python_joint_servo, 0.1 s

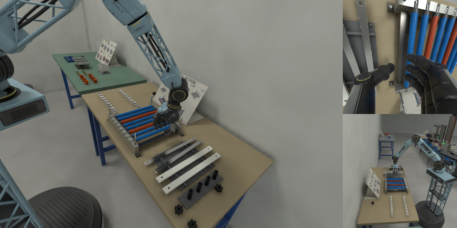R joints 58 49 10 97 11 43 -128, 529 -474 965, 11 26 -96, 35 89 28, 28, tips 0 -26 176, 30 25 178, 0 25 178, -30 24 178. Torso joints 650. Base. Camera -107 -816 1519, 76 37 -53, 49 -87 10
arm.servo_j([1.018, 0.859, 0.171, 1.691, 0.185, 0.743, -2.233])
arm.gripper.move(0.028)
arm.move_thumb(0.000, -0.026, 0.176)
arm.move_index(0.030, 0.025, 0.178)
arm.move_middle(0.000, 0.025, 0.178)
arm.move_ring(-0.030, 0.024, 0.178)
torso.move(0.650)
base.move(0.000, 0.000, 0.000)

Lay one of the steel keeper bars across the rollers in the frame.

arm.servo_j([0.955, 0.853, 0.078, 1.660, 0.102, 0.699, -2.173])
arm.move_index(0.030, 0.024, 0.178)
